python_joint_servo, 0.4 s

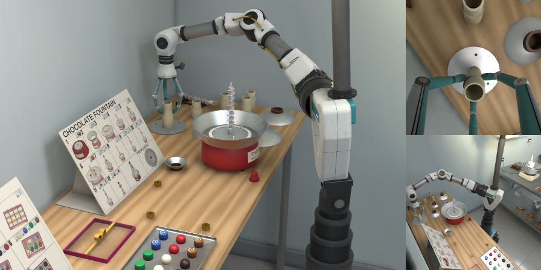R joints -38 124 11 59 -48 73 60, 570 -606 78, 0 0 -100, -17 99 0, 38, tips 0 -23 198, 22 13 199, -23 13 199. Torso joints 272. Base. Camera 481 1831 1078, -2 -91 -42, -100 2 0
arm.servo_j([-0.664, 2.163, 0.189, 1.030, -0.845, 1.282, 1.046])
arm.gripper.move(0.038)
arm.move_thumb(0.000, -0.023, 0.198)
arm.move_index(0.022, 0.013, 0.199)
arm.move_middle(-0.023, 0.013, 0.199)
torso.move(0.272)
base.move(0.000, 0.000, 0.000)

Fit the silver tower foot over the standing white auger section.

arm.servo_j([-0.598, 2.181, 0.177, 1.027, -0.849, 1.342, 1.051])
arm.gripper.move(0.023)
arm.move_thumb(0.000, -0.001, 0.191)
arm.move_index(-0.010, -0.005, 0.186)
arm.move_middle(0.009, -0.005, 0.186)
